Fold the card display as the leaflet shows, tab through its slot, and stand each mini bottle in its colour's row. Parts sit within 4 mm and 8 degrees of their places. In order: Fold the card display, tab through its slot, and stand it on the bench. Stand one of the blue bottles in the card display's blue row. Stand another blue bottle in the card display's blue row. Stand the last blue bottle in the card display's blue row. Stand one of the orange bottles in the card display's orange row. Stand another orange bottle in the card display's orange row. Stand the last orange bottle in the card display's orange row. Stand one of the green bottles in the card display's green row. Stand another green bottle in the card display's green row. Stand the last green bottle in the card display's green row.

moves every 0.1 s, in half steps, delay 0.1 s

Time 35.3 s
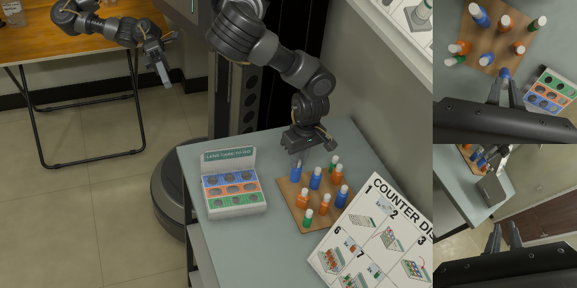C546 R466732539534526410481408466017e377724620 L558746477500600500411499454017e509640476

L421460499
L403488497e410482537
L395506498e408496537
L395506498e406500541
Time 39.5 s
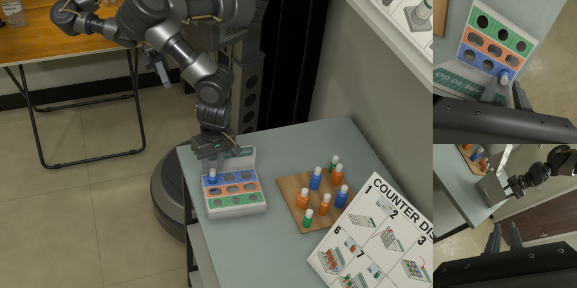C546 R466732540534526410481408466017e377724620 L503752474500600500411500454036e463644497

L613490489e584488437
L617502502e586500438
L616502510e591504441
L614500512e599504446
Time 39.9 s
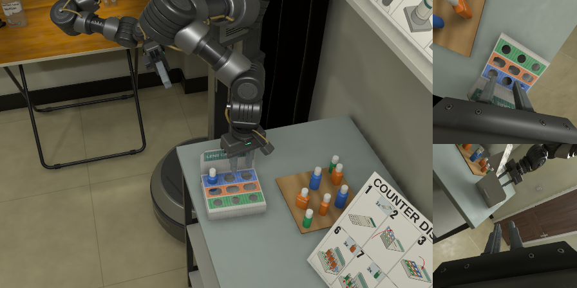C546 R466732539534526410481408466017e376724620 L526750472499600500411500454036e481643484

L614500510
L614502508
L614504508
L614502510
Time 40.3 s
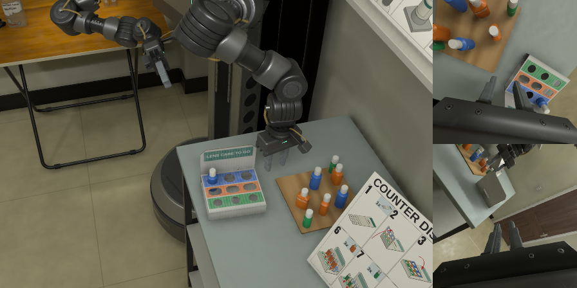C546 R466732540534526410481408466017e377724620 L549750474499600500411500454036e503645475

L614502510
L600500509
L572502506
L540500503
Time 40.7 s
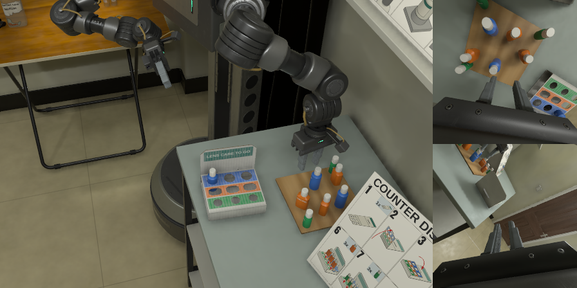C546 R466732540534526410481408466017e377724620 L571751476499600500411499454036e521647472

L518500503
L506498501
hold
hold
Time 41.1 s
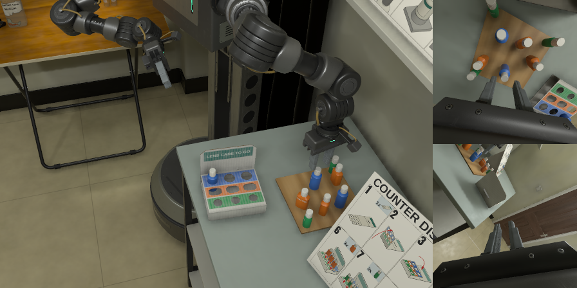C546 R466732539534526410481408466017e377724620 L574751476500600500411500454036e523648472

hold
L500516500
L500530500
L502536500
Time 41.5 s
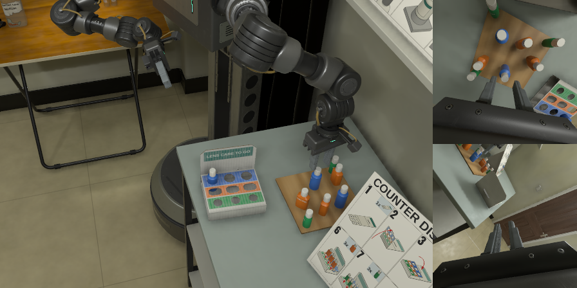C546 R466732540534526410481408466017e377724620 L574753476500600500411500454036e524650471

L502532500500500500477
L500520500
hold
hold
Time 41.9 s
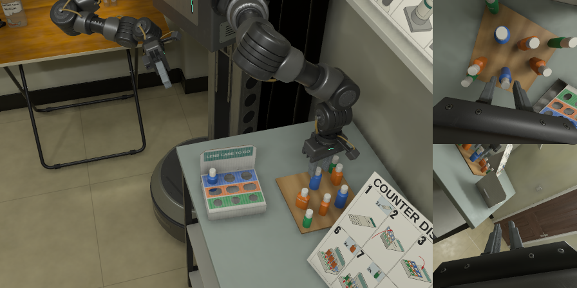C546 R466732539534526410481408466017e377724620 L575758476500600501411500454029e525653470

hold
hold
L500494500
L500456500
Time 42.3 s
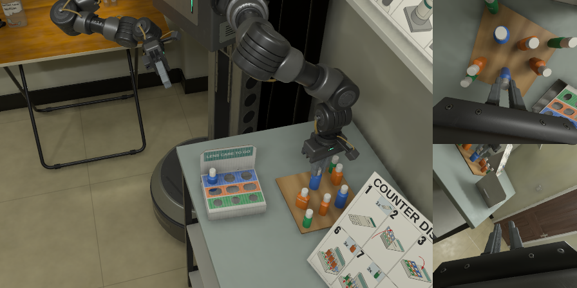C546 R466732539534526410481408466017e377724620 L575758476500600500411500454016e525652470

L496418501
L469412503
L440432506
L414464503500500500500e415464524
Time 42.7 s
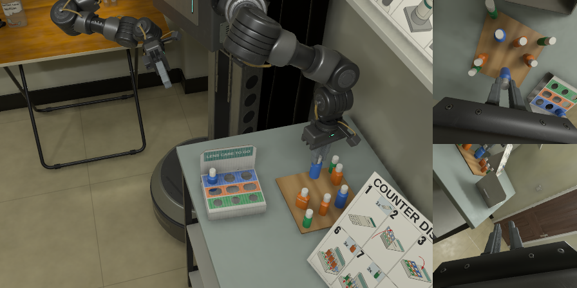C546 R466732540534526410481408466017e377724620 L569743476500600500411500454016e516643474

L398490501e406478524
L392504502
L392506504
L389506505
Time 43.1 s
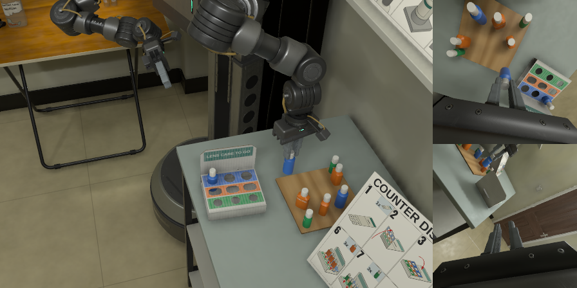C546 R466732539534526410481408466017e377724620 L548742477500600500411500454016e496640479

L389504505
L388504503
L392506502
L398512503
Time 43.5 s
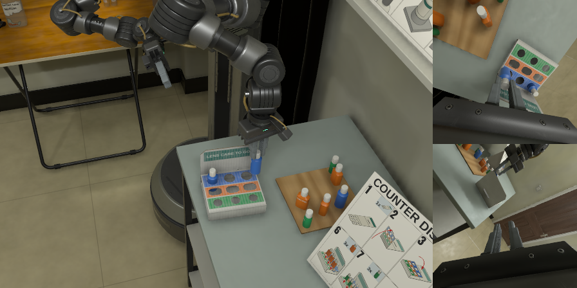C546 R466732539534526410481408466017e377724620 L525743477500600500411500454016e475641489

L408520502
L443524502e459516525
L480524501
L500516500
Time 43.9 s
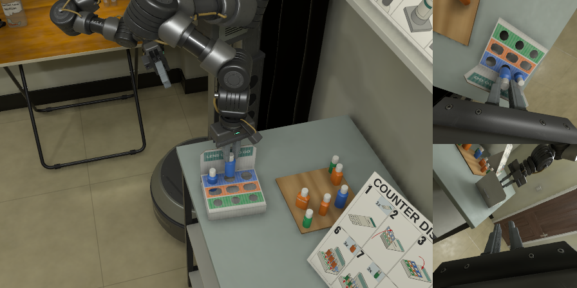C546 R465732540534526410481408466017e377724620 L512748478500600500411500454016e465645495

hold
hold
hold
hold
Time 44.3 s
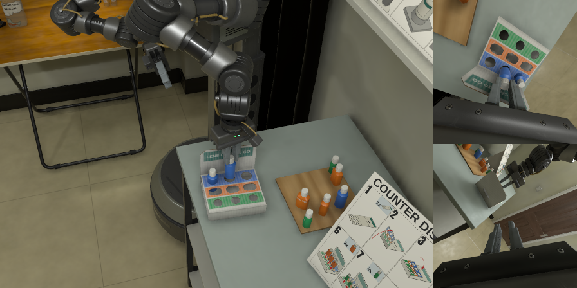C546 R466732540534526410481408466017e377724620 L513749478500600500411500454016e465645495

hold
L500506498
L500512498
L498516500500502500500
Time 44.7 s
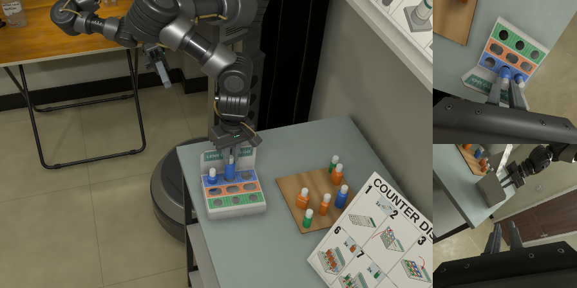C546 R466732539534526410481408466017e377724620 L513750478500600500411500454016e465646494

L498516500
L500516500
L502516500
L500510500
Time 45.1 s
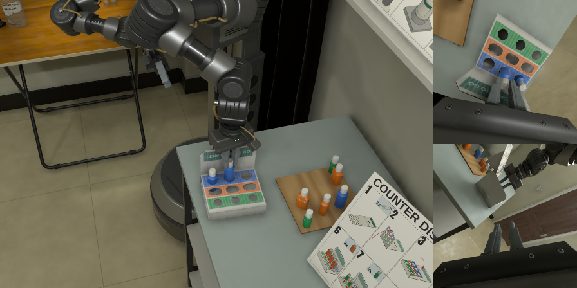C546 R466732540534526410481408466017e377724620 L513753478500600500411500455016e465650493

hold
hold
hold
hold
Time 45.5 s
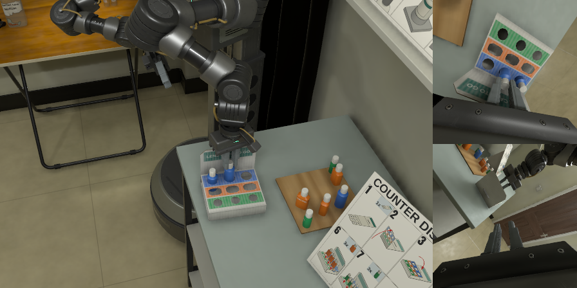C546 R466732540534526410481408466017e377724620 L513754478500600500411500455016e465650493

L502514500
L500528500
L500532500
L500524500500500500510
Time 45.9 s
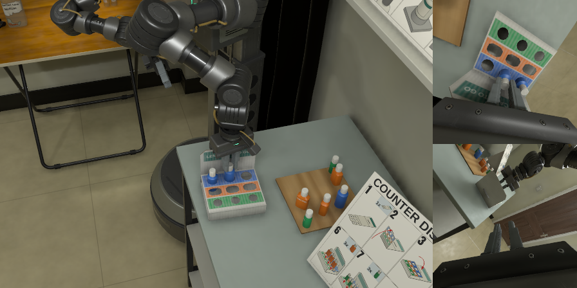C546 R466732539534526410481408466017e377724620 L513758478500600500411500455016e464654492

L502514500
hold
hold
L498494500
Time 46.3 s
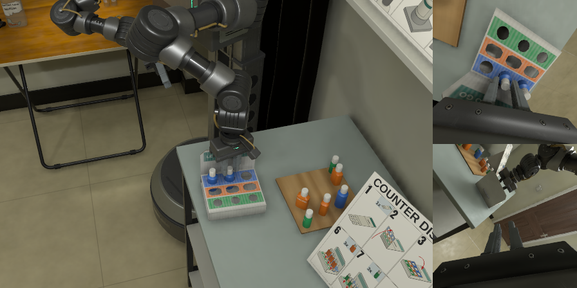C546 R466732540534526410481408466017e377724620 L513760478500600500411500455026e464656491

L498472500
L504450499500498500509
L537448484
L572460470500496500500
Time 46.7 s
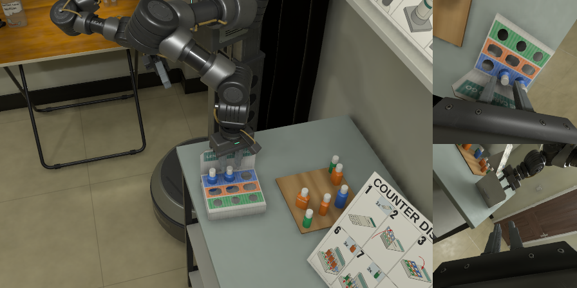C546 R466732540534526410481408466017e377724620 L515752476500600500411500454035e466649492

L597480466500490500500
R503500496500500500500 L604496471500486500500e593494445
L605502478500482500500e596500448
L605502482500482500500e600504452
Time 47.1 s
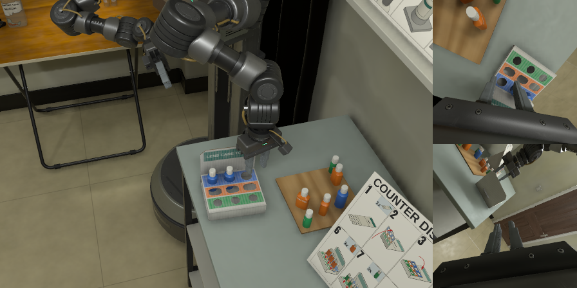C546 R466732539534526410481408466017e377725620 L536750470499600500415500447035e485647481

L604500484500482498500
L605500482500482498500
L605502480498480500500
L603502481498480500500
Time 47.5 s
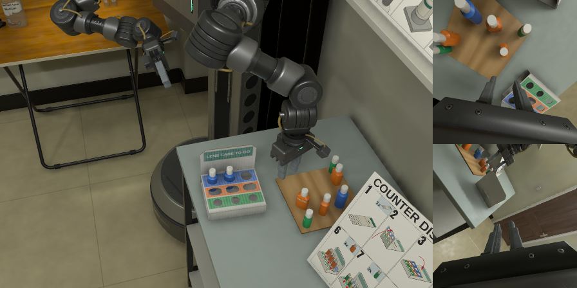C546 R466732539534526410481408466017e377725620 L557750466500600500423500436035e505649473

L605502482500482500500
L603502481500482500500
L605502482500482500500
L600502483498482498500
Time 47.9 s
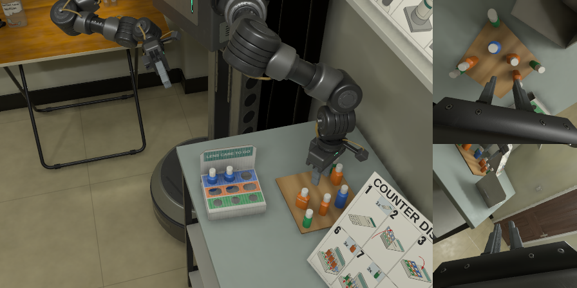C546 R466732539534526410481408466017e377725620 L578751463499600500432500426035e525652471

L577500487498486498500
L550500490498490500500
L523498494
L511498498
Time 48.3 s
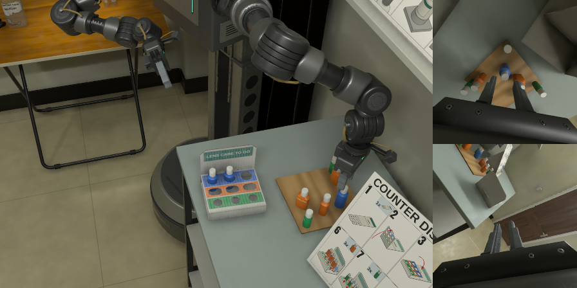C546 R466732539534526410481408466017e377725620 L590751460499600500438499421035e537653471

L502500500500500498500
hold
hold
hold
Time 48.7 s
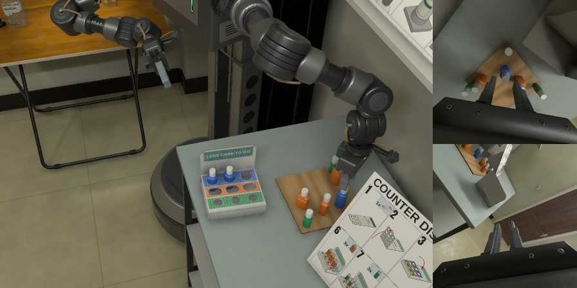C546 R466732539534526410481408466017e377725620 L591751460500600500438500421035e537653471

L500514500
L498528500
L500536500
L500534498500500500477
L500522500
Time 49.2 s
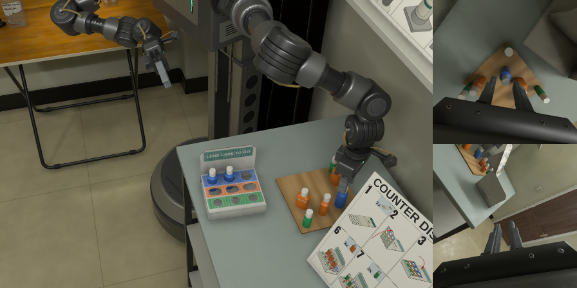C546 R466732539534526410481408466017e377725620 L591757460500600500438500421035e538657470

hold
hold
hold
hold
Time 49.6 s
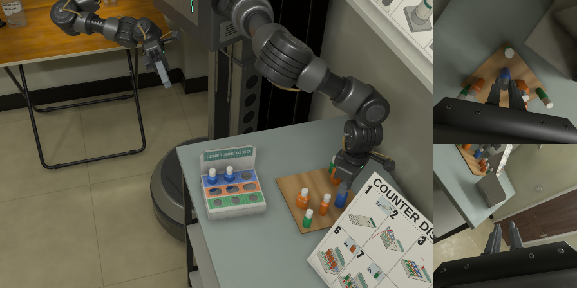C546 R466732539534526410481408466017e377725620 L591758460500600500438500421017e538657470

L500492500
L500452500
L496410501
L485390506500502500500
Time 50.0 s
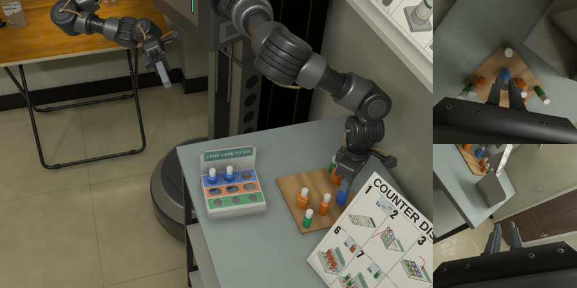C546 R466732539534526410481408466017e377725620 L591750460500600500438500421017e536653471

L470398511500506500500
L438436520500512500500
L408476527502518502500
L389500534502520500500
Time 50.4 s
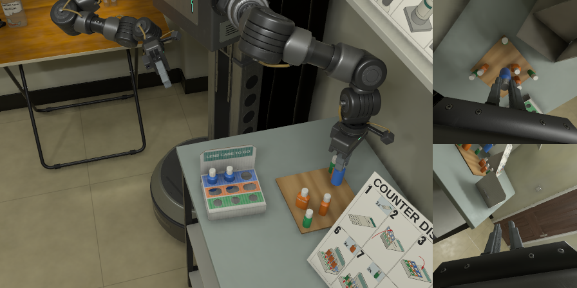C546 R466732540534526410481408466017e377725620 L579736464500600499432500426017e522644473

L387506533502522500500
L386506535500522500500
L388504536500522502500
L388504536500522502500
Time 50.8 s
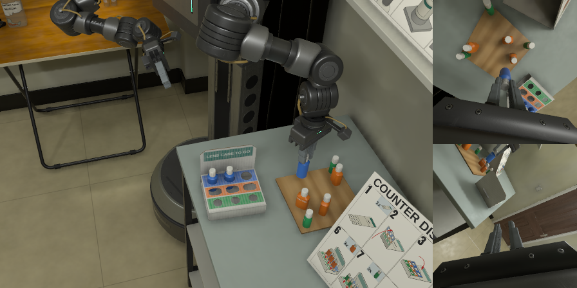C546 R466732539534526410481408466017e377725620 L556737470500600499422500438017e500644476

L388504536502522500500
L389506534502520500500e396496549
L393510534502520500500
L412532527500516502500
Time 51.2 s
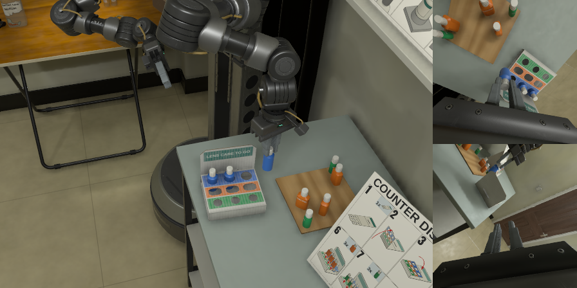C546 R466732539534526410481408466017e376725620 L533738477500600500413500450017e478644486

L438554520500512500500
L470554509
L492536501
L500518500500500502500
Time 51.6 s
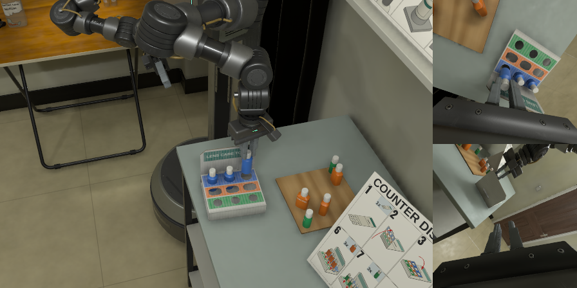C546 R466732539534526410481408466017e376724620 L525748480501600500411501455017e470652488

hold
hold
hold
hold
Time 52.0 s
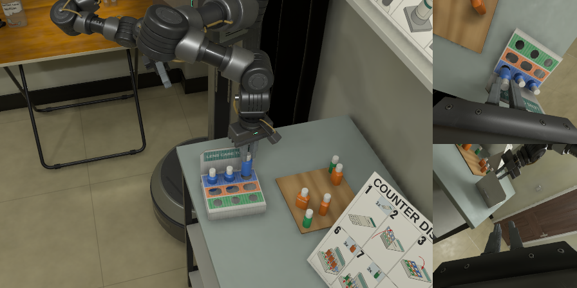C546 R466732540534526410481408466017e376724620 L525749480500600500411500455017e471653487

L502506498
L503510496
L500516498
L500518500
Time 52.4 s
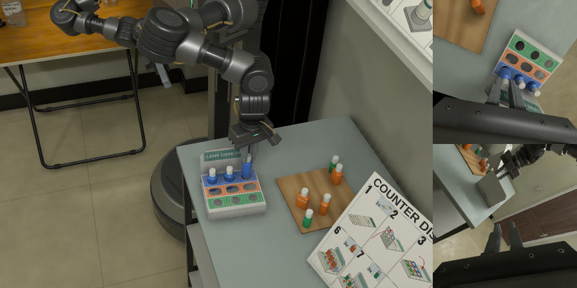C546 R466732539534526410481408466017e376724620 L525751480500600500411500455016e471655486

L500518502
L500514500
L500510500
hold
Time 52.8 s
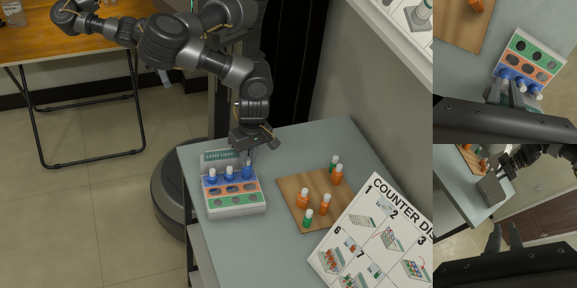C546 R466732539534526410481408466017e376724620 L525754480500600500411500455016e471658485

hold
hold
L500512500
L500526500
L500532500
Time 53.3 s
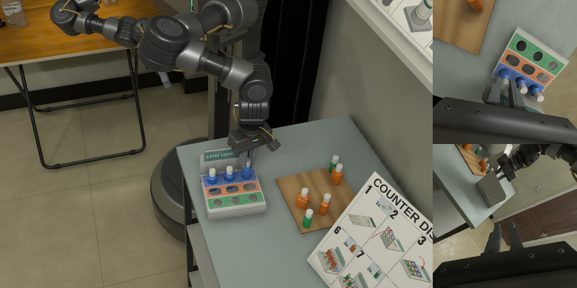C546 R466732540534526410481408466017e376724620 L525756480500600500411500455016e471660485

L500526500500500500510
hold
hold
hold
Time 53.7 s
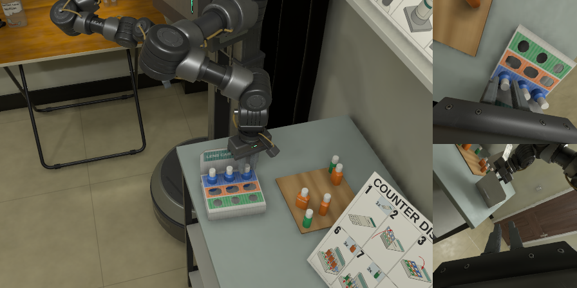C546 R466732539534526410481408466017e376724620 L525760480500600500411500455026e471664484

L500496500
L500474500
L507452497500502500509
L533454483
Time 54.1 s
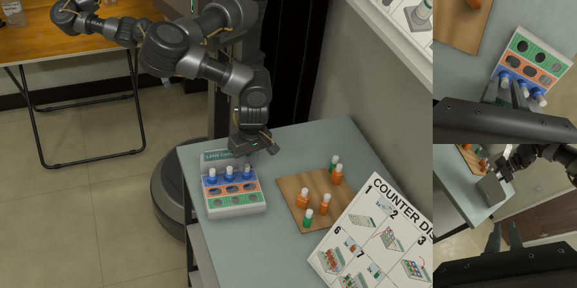C546 R466732539534526410481408466017e376724620 L525755479500600500411500455026e471659485

L565474467
L585494456500502500500
L590502451500506500500
L587504452500508500500
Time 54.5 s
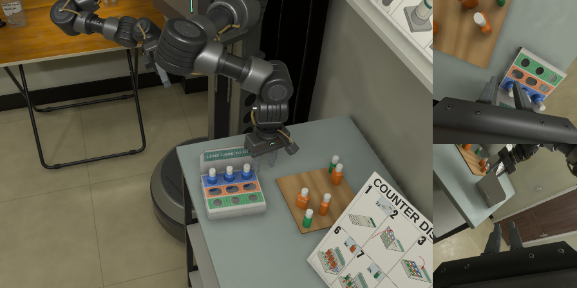C546 R466732539534526410481408466017e376724620 L540752471500600500410500457035e486657477

L585502456500506500500
L585502456498506500500
L580502457498506500500
L563502466500506500500
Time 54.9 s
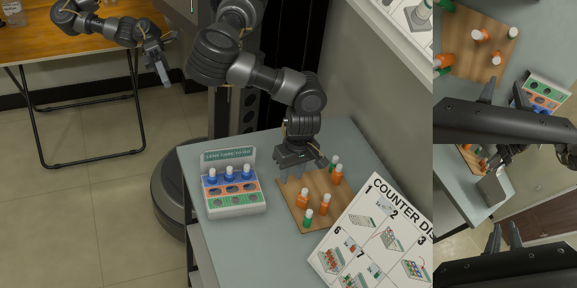C546 R466732540534526410481408466017e376724620 L558753462499600500408499461035e503659471

L543502477
L520500487
L507498495498500498500
hold
